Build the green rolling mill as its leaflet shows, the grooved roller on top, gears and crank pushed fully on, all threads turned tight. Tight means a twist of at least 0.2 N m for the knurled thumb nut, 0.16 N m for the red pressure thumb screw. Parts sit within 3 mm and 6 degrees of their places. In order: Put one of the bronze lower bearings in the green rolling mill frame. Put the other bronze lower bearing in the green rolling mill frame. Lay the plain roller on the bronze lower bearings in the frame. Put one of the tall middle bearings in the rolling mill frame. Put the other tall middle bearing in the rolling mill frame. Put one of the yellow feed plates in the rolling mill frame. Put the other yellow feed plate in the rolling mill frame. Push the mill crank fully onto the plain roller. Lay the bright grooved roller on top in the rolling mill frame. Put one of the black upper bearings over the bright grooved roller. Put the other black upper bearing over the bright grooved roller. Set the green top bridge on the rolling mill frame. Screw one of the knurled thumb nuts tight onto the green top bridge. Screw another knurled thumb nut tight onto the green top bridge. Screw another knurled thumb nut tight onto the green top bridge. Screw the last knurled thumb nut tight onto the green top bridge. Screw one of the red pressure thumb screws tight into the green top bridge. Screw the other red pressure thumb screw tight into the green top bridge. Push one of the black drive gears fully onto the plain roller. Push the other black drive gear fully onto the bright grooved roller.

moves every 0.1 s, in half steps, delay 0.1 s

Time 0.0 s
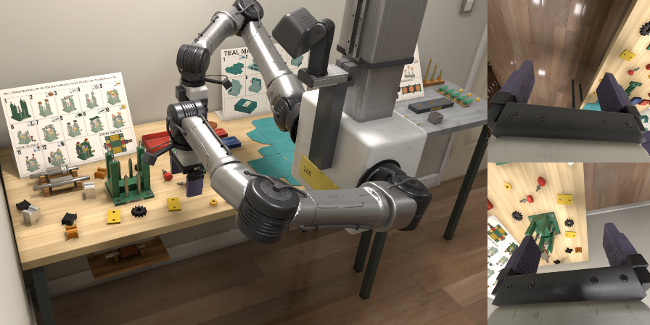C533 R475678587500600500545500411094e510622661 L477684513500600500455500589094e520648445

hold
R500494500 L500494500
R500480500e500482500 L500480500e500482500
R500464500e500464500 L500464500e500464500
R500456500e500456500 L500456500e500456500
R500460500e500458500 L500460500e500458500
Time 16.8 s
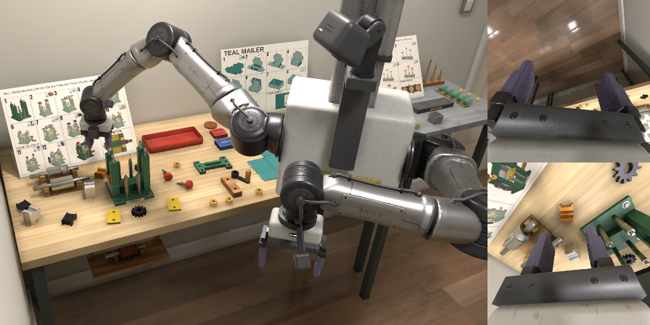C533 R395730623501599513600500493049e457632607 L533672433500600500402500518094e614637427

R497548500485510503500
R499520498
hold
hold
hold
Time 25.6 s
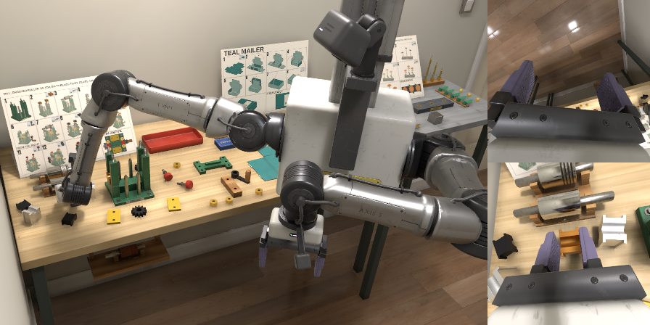C533 R379745586462553576589500545031e426647564 L533672433500600500402500518094e614637427

R533400515e539412546
R537394517e547410547
R540390518
R541392519
R550398521
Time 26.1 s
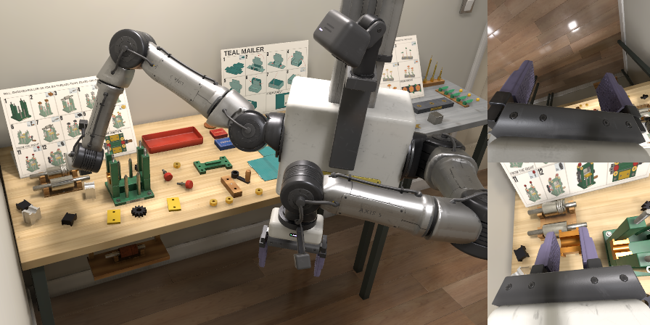C533 R389718590462553575589500545031e437623576 L533672433500600500402500518094e614637427

R562410527e570418528
R580438536e568434529
R597468541e559450524
R605498542e545470524
R603516543e528488522
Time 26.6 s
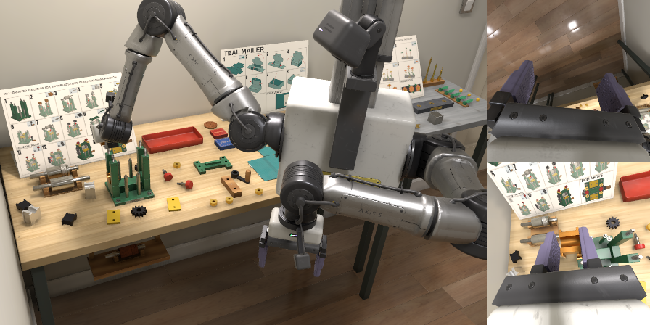C533 R409701599461553575589500545031e454603583 L533672433500600500402500518094e614637427

R597524541e504492495
R585526535e480494465
R566526526e467504462
R549526519e467516472
R525532511e469528488
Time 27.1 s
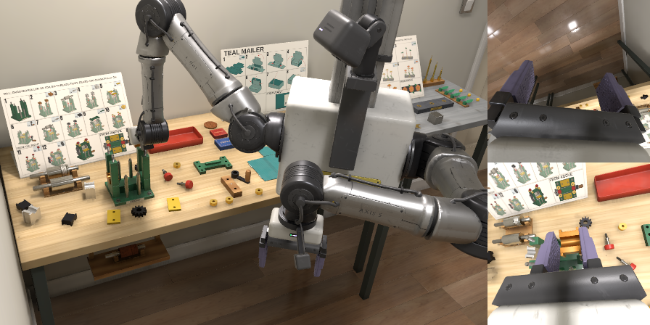C533 R432708608461553576589500545031e454601581 L533672433500600500402500518094e614637427

R508534504e473534500
R501520502
hold
hold
R499500498
R499504498
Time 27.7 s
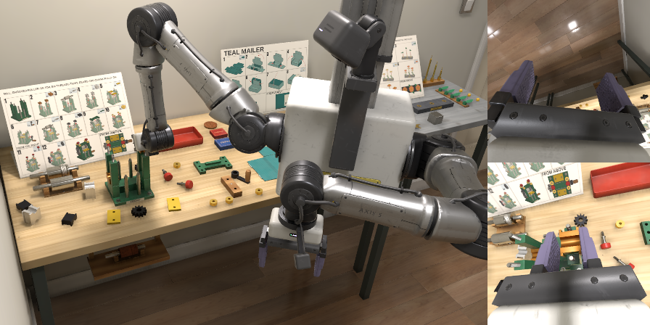C533 R434713609462553576589500545031e449607580 L533672433500600500402500518094e614637427

R500508500
R501510502
R500512500
R498512501
R500510500
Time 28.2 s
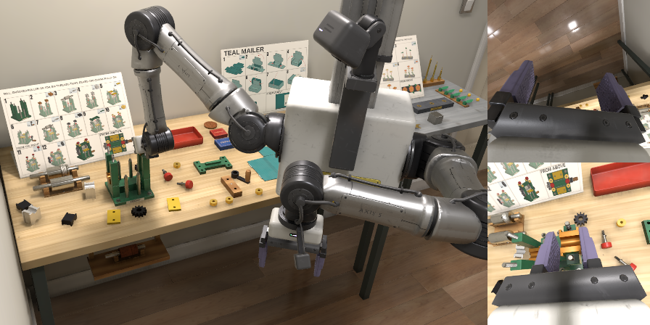C533 R434716609462553576589500545031e447609580 L533672433500600500402500518094e614637427

R500510500
R500510500
R500510500
R500510500
R500510500
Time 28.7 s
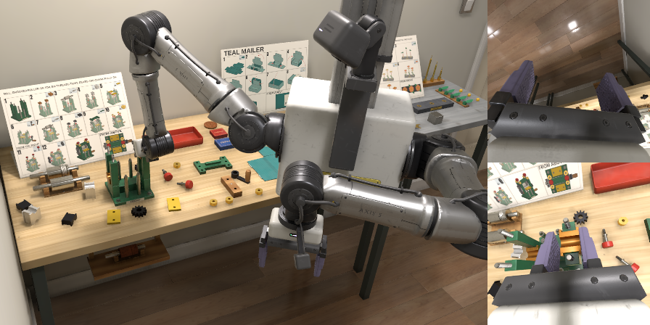C533 R434719609462553576589500545031e445613580 L533672433500600500402500518094e614637427

R500510500
R500512500
R500512500
R500510500
R500510500
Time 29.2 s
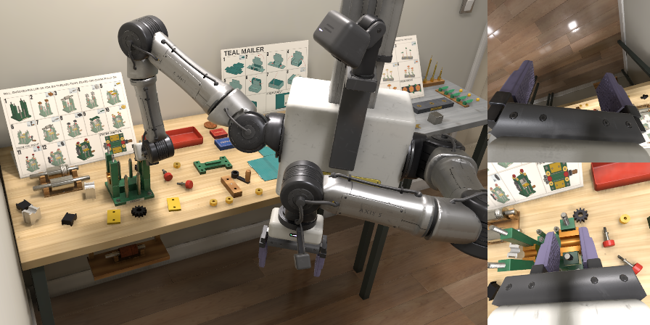C533 R434722609462553576589500545031e443616580 L533672433500600500402500518094e614637427

R500510500
R499510498
R499510498
R500512500
R502512499
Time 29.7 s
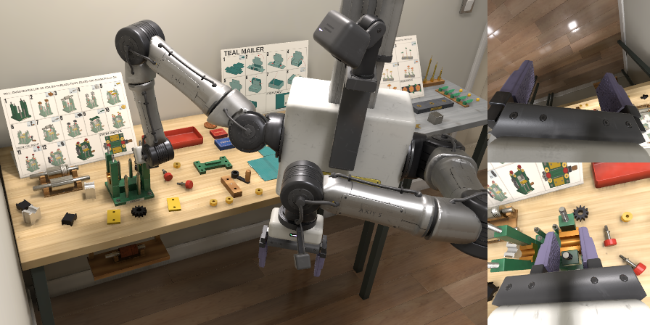C533 R434725609462553576589500545031e441619579 L533672433500600500402500518094e614637427

R500510500
R500510500
R500510500e496510505
R500510500
R500510500
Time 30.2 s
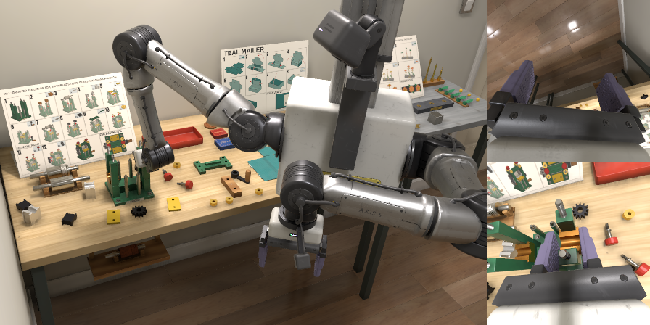C533 R434728609462553576589500545031e439623579 L533672433500600500402500518094e614637427

R500510500
R500510500
R500510500
R500512500
R500510500
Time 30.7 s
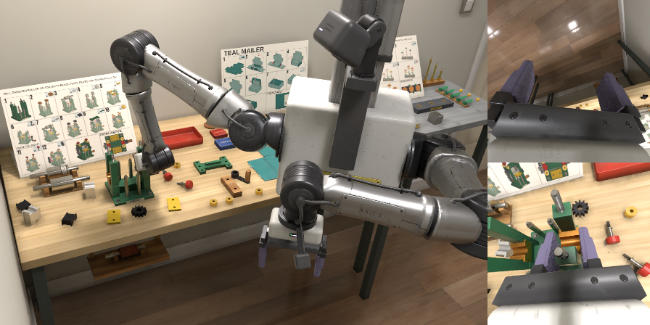C533 R434731609462553576589500545031e437626579 L533672433500600500402500518094e614637427

R500510500
R500510500
R499510498
R500506500
hold
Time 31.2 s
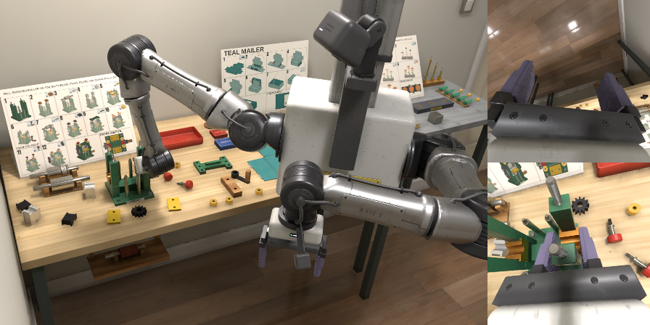C533 R434734609462553576589500545031e435629578 L533672433500600500402500518094e614637427

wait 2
R499500498500500500510
R500500500500500500507
R500500500
hold
R506494491
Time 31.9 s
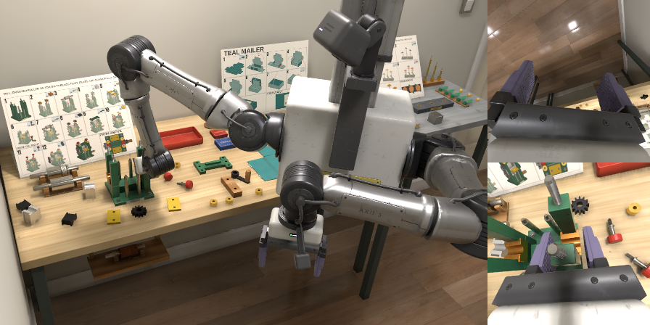C533 R434735609462553576589500545041e435630578 L533672433500600500402500518094e614637427

R513482473
R520470456
R528458440e517470510
R531452438500500500520
R527452446
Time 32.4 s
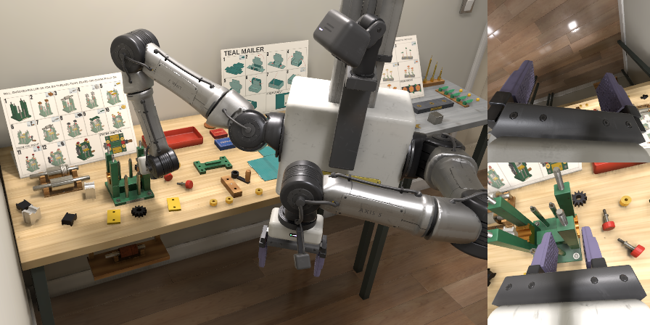C533 R439727599462553576589500545038e437625579 L533672433500600500402500518094e614636427

R516466464
hold
hold
hold
R500500500
hold
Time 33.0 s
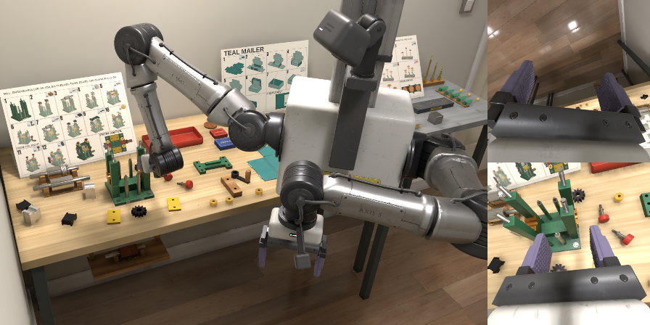C533 R442721592462553576589500545058e440620579 L533672433500600500402500518094e614636427

hold
R483488500496492495500
R462476503490480490500
R436462504483466483500e569408514
R418452506478454476500
R402452505478444469500
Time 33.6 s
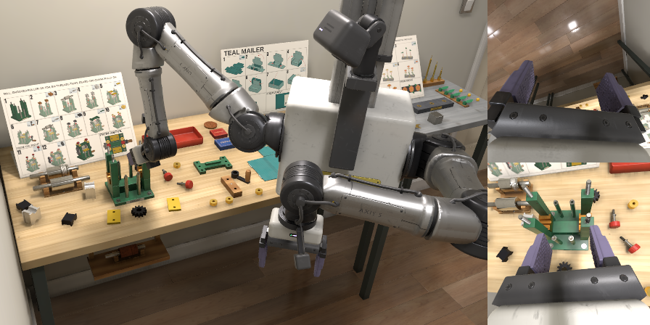C533 R432715593455564563579497561058e448609581 L533672433500600500402500518094e614637427

R395462505479438464500
R392480505483436460500
R390498506487434458500
R393518506491438457500
R395532509498440457500
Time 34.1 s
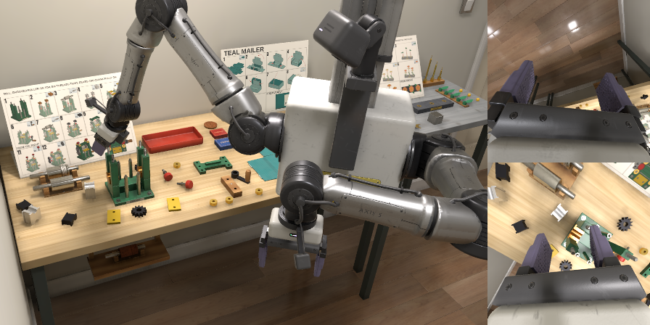C533 R403710594458587524530488595058e456594572 L533672433500600500402500518094e614637427

R398538513504440458500
R401542513509442459500
R406554514513446463500
R417568511515454469500
R440584509512466479500
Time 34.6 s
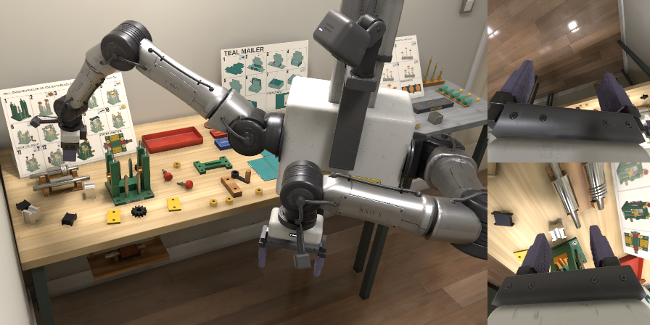C533 R376722597484598515471481594058e435616562 L533672433500600500402500518094e614637427

R462592505508478487500
R482578503505490494500
R493554500
R497528500
hold
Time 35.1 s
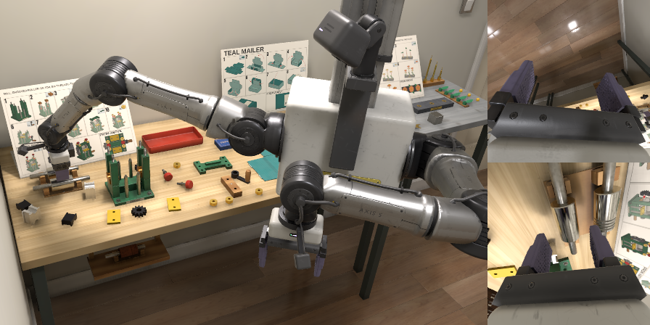C533 R369740598491598519456479587058e426640561 L533672433500600500402500518094e614637427

hold
hold
R498518501
R498536504
R496546505
R495544506
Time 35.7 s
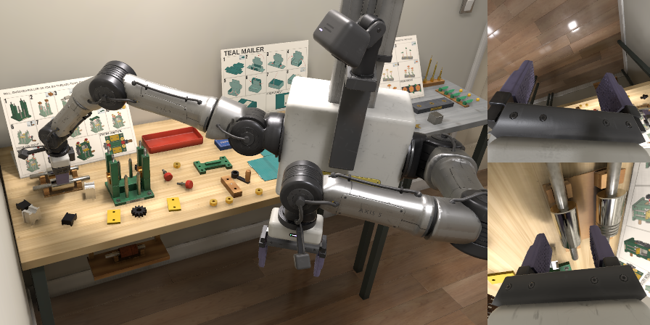C533 R368745599491598519457479588058e425644561 L533672433500600500402500518094e614637427

R496538505
R499526506
R498512504
R498504501
hold
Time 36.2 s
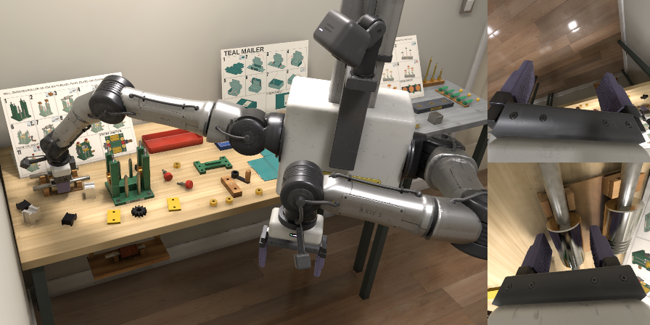C533 R367753600491598519457479588058e424653561 L533672433500600500402500518094e614637427

R500500500500500500471
hold
hold
hold
hold
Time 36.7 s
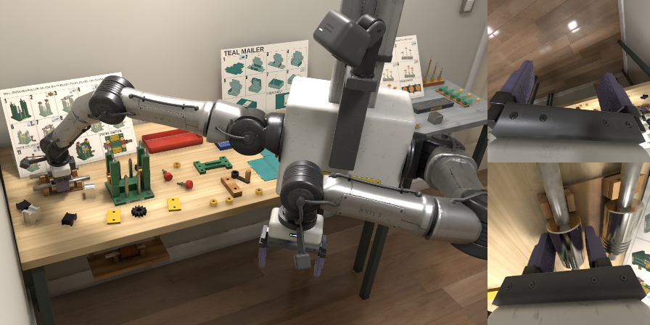C533 R367753600491598519457479588041e424653561 L533672433500600500402500518094e614637427

hold
hold
hold
R502476496
R507452492
R512424489
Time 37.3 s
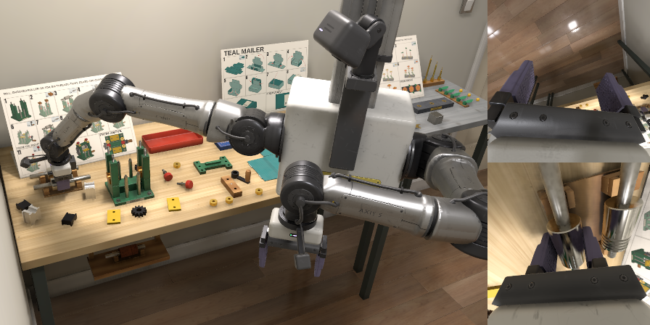C533 R368751600491598519456479588040e424652561 L533672433500600500402500518094e614637427

R519400491497500500500
R533386498494500499500
R546384506493500498500
R559386506492500496500
R570392508492500496500
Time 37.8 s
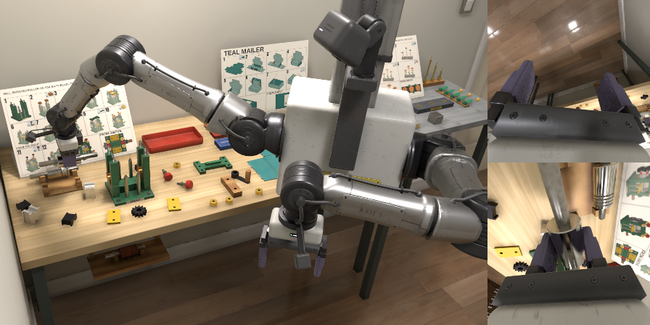C533 R378726599492599515456483588039e431626563 L533672433500600500402500518094e614637427

R586406509492500496500
R603426512491500494500
R614450514491500494500e565426522
R617470514492500496500e563442526
R613490512492500496500e556460533
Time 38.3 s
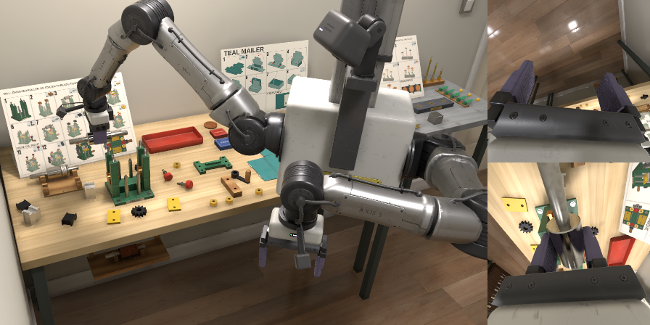C533 R404707602496600507455492589039e448600568 L533672433500600500402500518094e614637427

R598508513492500496500
R563532508492500496500
R527552503
R506558501498500497500
R500556500499500498500
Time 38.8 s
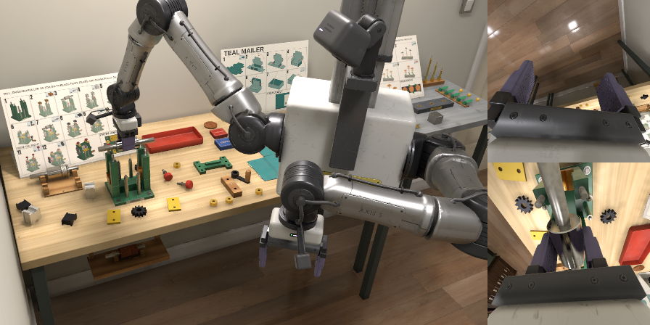C533 R422716603499600501455499589039e455598578 L533672433500600500402500518094e614637427

R498554501
R498552501
R500546500
R498538501
R498520501
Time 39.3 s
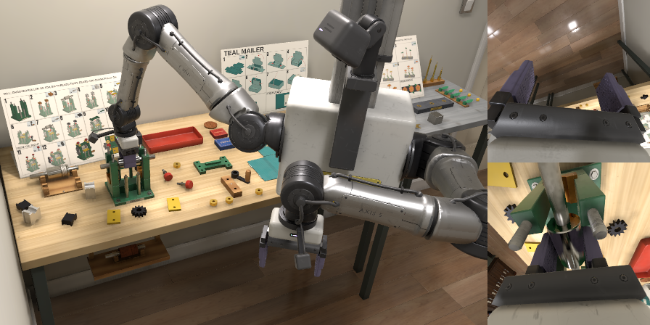C533 R422732603500600501455499589039e449610583 L533672433500600500402500518094e614637427

hold
hold
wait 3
R498492501
hold
hold
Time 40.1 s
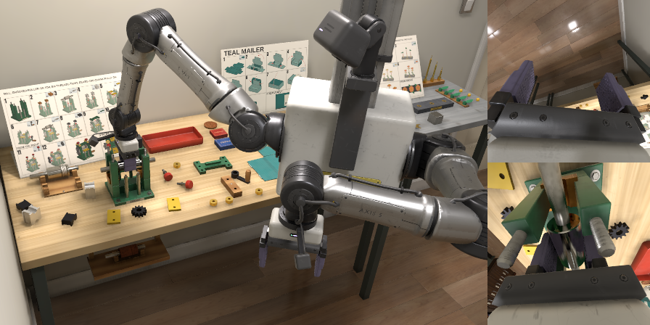C533 R422734604500600501455499589039e447612584 L533672433500600500402500518094e614637427

hold
R498498501
R500502503
R500504503499500498500
R500506503
R498506501
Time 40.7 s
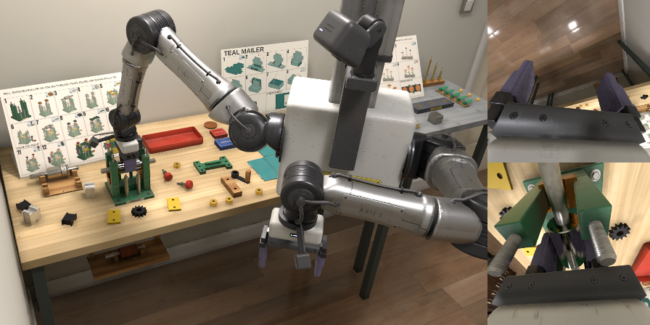C533 R422735604501600500455500589039e447613584 L533672433500600500402500518094e614637427

R498506501
R498494501
hold
hold
hold
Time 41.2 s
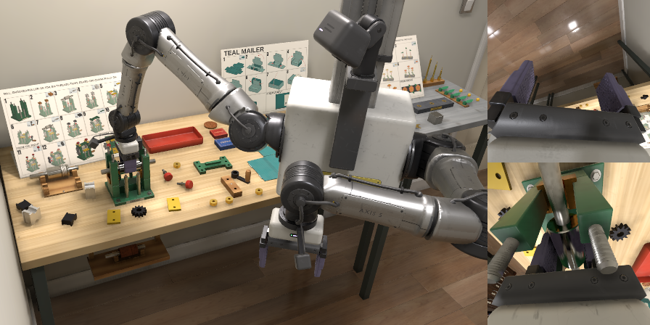C533 R422736604501600500455500589039e447614585 L533672433500600500402500518094e614637427

hold
hold
R500486500
R500480500
R498484501
hold
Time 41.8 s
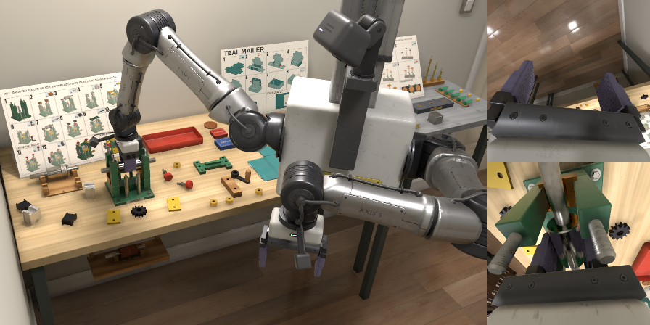C533 R422734604501600500455500589039e447613584 L533672433500600500402500518094e614637427

R498494501
hold
R498494501
R498498501498500501500
R500504500
R498506501
R497506500
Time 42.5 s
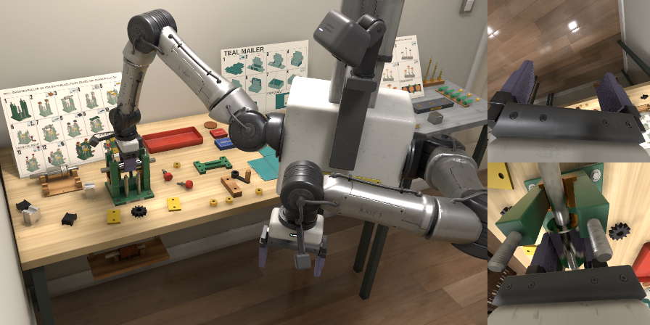C533 R422735604500600499455501589039e448613585 L533672433500600500402500518094e614637427

R497506500
R500508500498500501500
R500494500500500500500
R500494500498500501500
hold
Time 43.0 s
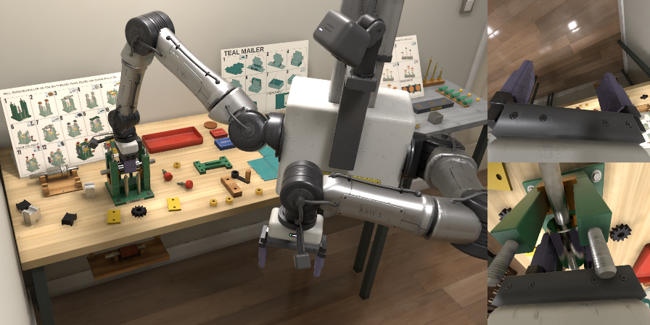C533 R422736604501600500455501590040e446614584 L533672433500600500402500518094e614637427

hold
hold
hold
R498486501
R498478501
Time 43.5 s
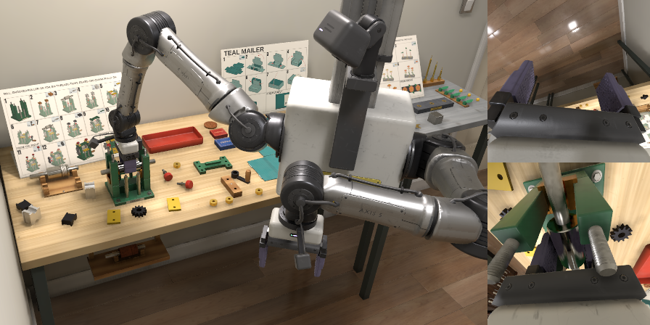C533 R422736604501600499456501590039e447614585 L533672433500600500402500518094e614637427

R498482501
hold
R500494500
hold
R498494501
R498498501500498503500
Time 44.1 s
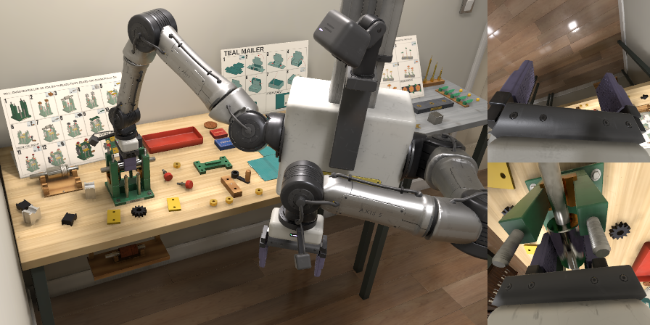C533 R422734604501600499456501590039e448613585 L533672433500600500402500518094e614637427

R498504501498498504500
R498506501
R497506500498500501500
R497506500
R498494501500500500500
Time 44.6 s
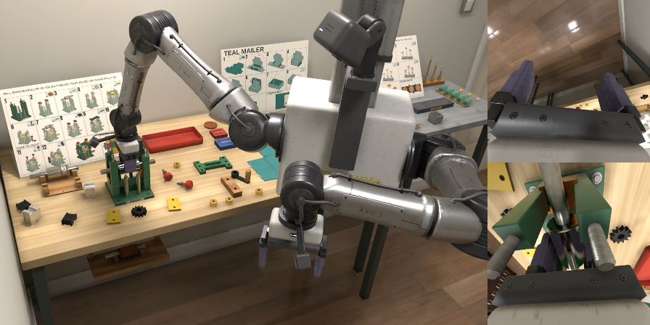C533 R422736604499600498455502589039e448614587 L533672433500600500402500518094e614637427

hold
hold
hold
hold
hold
R500486500
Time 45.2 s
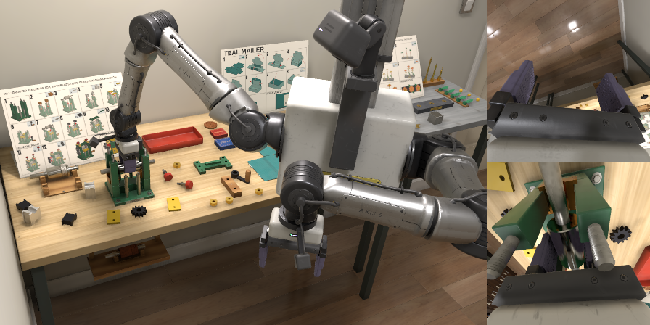C533 R422736604499600498455501589039e448614587 L533672433500600500402500518094e614637427

R500480500
R498484501
hold
hold
hold
R500498500
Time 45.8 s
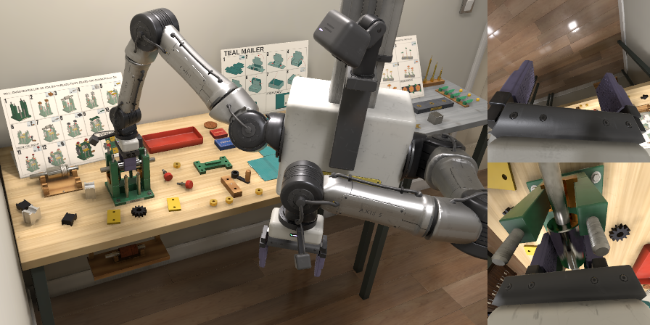C533 R422734604499600498455502589039e449613587 L533672433500600500402500518094e614637427

R503502500497500500500
R503506500
R500506503
R498506501
R498494501
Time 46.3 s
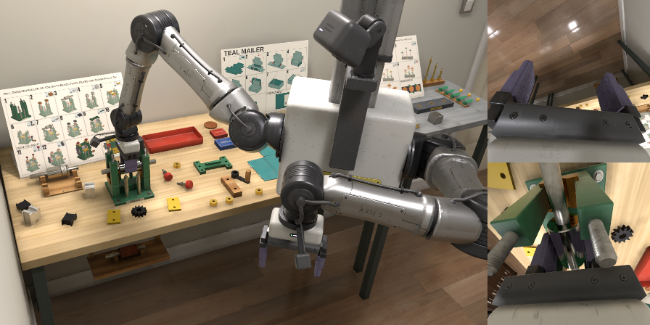C533 R422736604499600497455503589039e449614588 L533672433500600500402500518094e614637427

hold
hold
hold
hold
hold
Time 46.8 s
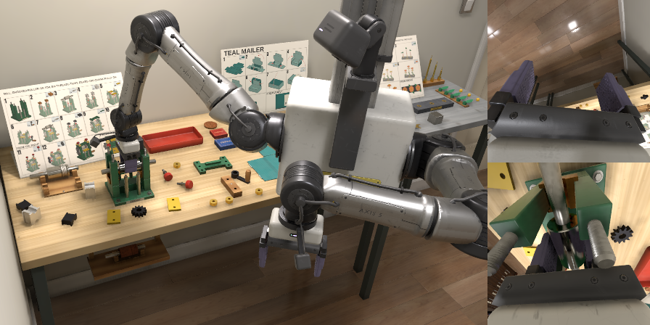C533 R422736604499600496455503589039e449614588 L533672433500600500402500518094e614637427

R500486500
R500480500
R498482501
hold
hold
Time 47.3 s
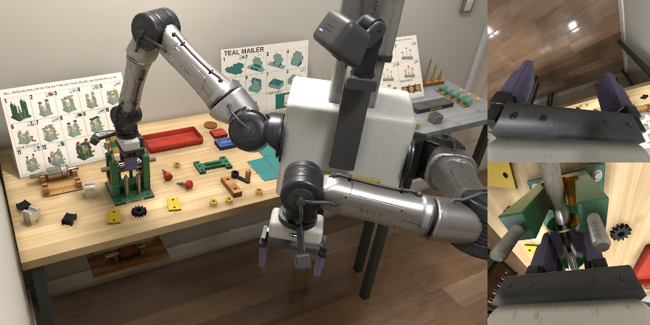C533 R422734604499600497455503589039e450612588 L533672433500600500402500518094e614637427

hold
R497498500
R497502500500502500500
R497504500
R497506500
R497506500
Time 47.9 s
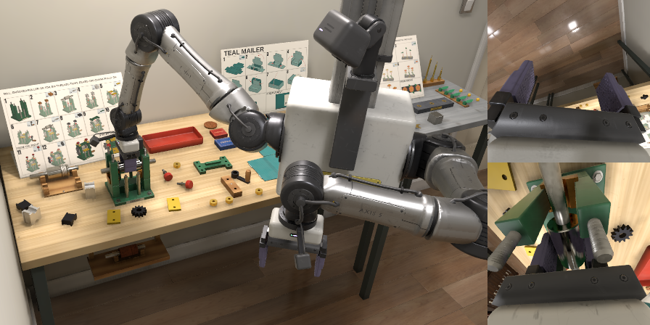C533 R422735604499600496456503590039e449614588 L533672433500600500402500518094e614637427

R500506500
R500494500
hold
hold
hold
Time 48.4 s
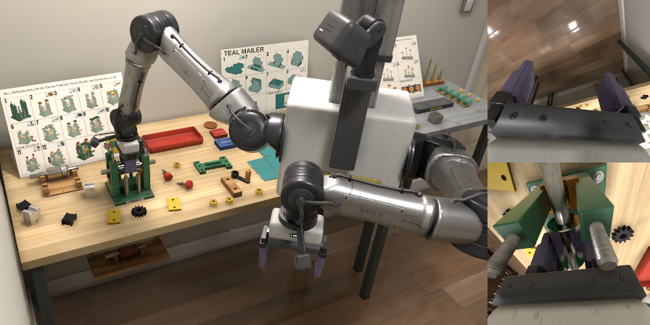C533 R422736603499600497456503590039e449614588 L533672433500600500402500518094e614637427

hold
hold
R500486500
R500480500
R498482501
hold
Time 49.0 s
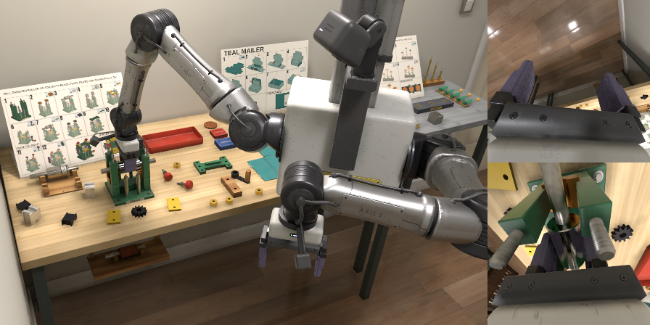C533 R422734603499600497456503590039e450613587 L533672433500600500402500518094e614637427

hold
hold
R498496504
R498500504499500498500
R499504506497500500500
